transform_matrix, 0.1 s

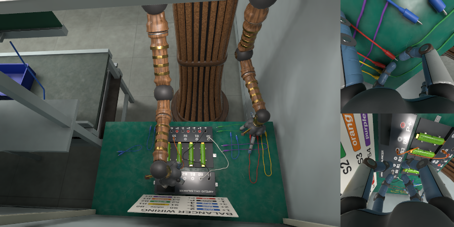R 796 -170 251, -4 15 -99, -84 54 11, 40, tips 0 -30 179, 30 0 179, 0 30 179, -29 0 179. L 464 336 1, 5 -1 -100, -16 -99 1, 21, tips 0 20 163, 143 0 160, -2 -20 162, -146 0 157. Base. Camera 934 -63 1466, -39 -11 -92, -4 99 -10
right matrix: -0.547 -0.836 -0.035 0.796 -0.831 0.537 0.148 -0.170 -0.105 0.110 -0.988 0.251; gripper: 0.040; thumb: 0.000 -0.030 0.179; index: 0.030 0.000 0.179; middle: 0.000 0.030 0.179; ring: -0.029 0.000 0.179
left matrix: 0.985 -0.163 0.050 0.464 -0.162 -0.987 -0.014 0.336 0.052 0.005 -0.999 0.001; gripper: 0.021; thumb: 0.000 0.020 0.163; index: 0.143 0.000 0.160; middle: -0.002 -0.020 0.162; ring: -0.146 0.000 0.157
base: 0.000 0.000 0.000

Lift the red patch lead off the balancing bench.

right matrix: -0.547 -0.836 -0.036 0.796 -0.831 0.537 0.148 -0.170 -0.105 0.111 -0.988 0.251; thumb: 0.000 -0.029 0.179; index: 0.029 0.000 0.179; middle: 0.000 0.029 0.179
left matrix: 0.985 -0.164 0.052 0.463 -0.163 -0.987 -0.014 0.336 0.054 0.006 -0.999 0.001; index: 0.146 0.000 0.157; middle: 0.000 -0.021 0.163; ring: -0.146 0.000 0.158
